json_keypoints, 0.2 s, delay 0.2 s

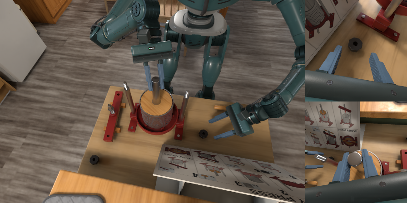R 513 -123 1051, 68 24 -69, 34 -94 1, 24. L 524 106 830, 23 -70 -67, -95 -32 1, 57. Base. Camera 806 -61 1472, -49 -13 -86, -19 98 -4
{"right": {"points": [431.0, -151.7, 1134.3, 505.4, -102.4, 1051.2, 520.2, -143.4, 1051.5]}, "left": {"points": [496.5, 189.9, 910.4, 487.8, 93.4, 829.8, 560.6, 118.0, 829.2]}, "base": [0.0, 0.0, 0.000]}

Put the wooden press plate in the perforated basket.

{"right": {"points": [430.0, -151.6, 1082.2, 508.4, -113.2, 999.3, 515.3, -132.4, 999.4]}, "left": {"points": [496.3, 190.0, 910.2, 487.7, 93.5, 829.7, 560.4, 118.1, 829.1]}, "base": [-0.2, -0.1, 0.000]}
